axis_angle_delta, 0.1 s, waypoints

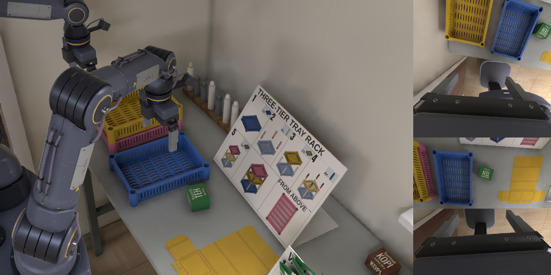R 440 -69 315, 0 0 -100, 0 -100 0, 110. L 381 233 337, 0 0 -100, 0 -100 0, 110. Base. Camera -126 -946 1238, 48 57 -67, 79 -61 4

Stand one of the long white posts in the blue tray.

right position: -0.1 0.0 0.1; rotation: 0.83 -0.56 0.06 0.1
left position: -0.1 0.0 0.1; rotation: 0.67 -0.74 0.05 0.1
base: 2.8 0.1 -0.7
